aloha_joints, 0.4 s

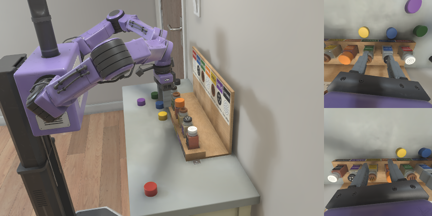R joints 127 27 62 105 -33 -89 81, 452 -70 141, -1 0 -100, -18 98 0, 54. L joints 115 36 73 106 -48 -95 86, 488 94 140, 12 -2 -99, 16 99 0, 53. Torso joints 763. Base. Camera 340 -1089 660, 9 88 -47, 99 -13 -7
[2.015, 0.622, 1.280, 1.844, -0.833, -1.664, 1.505, 0.57, 2.214, 0.476, 1.080, 1.830, -0.582, -1.554, 1.408, 0.57, 0.763, 0.000, 0.000, 0.000]

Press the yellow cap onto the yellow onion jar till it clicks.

[1.996, 0.954, 1.203, 2.019, -0.860, -1.716, 1.372, 0.57, 2.064, 0.198, 1.092, 1.672, -0.682, -1.407, 1.475, 0.57, 0.763, 0.000, 0.000, 0.000]
